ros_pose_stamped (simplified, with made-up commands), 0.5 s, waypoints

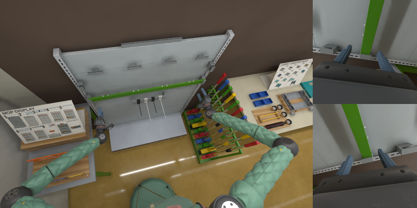R 821 -583 212, 100 0 -6, 6 -9 99, 75. L 853 250 217, 99 -13 -2, -2 4 -100, 75. Base. Camera 339 67 1355, 37 -20 -91, -28 -95 9
right_pose: {position: {x: 0.8208, y: -0.5833, z: 0.2125}, orientation: {x: 0.535, y: 0.491, z: 0.507, w: 0.464}}
right_gripper: {position: 0.0750}
left_pose: {position: {x: 0.8532, y: 0.2497, z: 0.2169}, orientation: {x: -0.462, y: 0.546, z: -0.519, w: 0.468}}
left_gripper: {position: 0.0750}
base: {forward: 0.0000, left: 0.0000, turn_left: 0.000}

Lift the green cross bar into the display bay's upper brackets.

right_pose: {position: {x: 0.8099, y: -0.5959, z: 0.2049}, orientation: {x: 0.512, y: 0.487, z: 0.488, w: 0.513}}
left_pose: {position: {x: 0.8506, y: 0.2606, z: 0.2053}, orientation: {x: -0.486, y: 0.513, z: -0.513, w: 0.487}}
base: {forward: 0.0001, left: -0.0002, turn_left: 0.000}
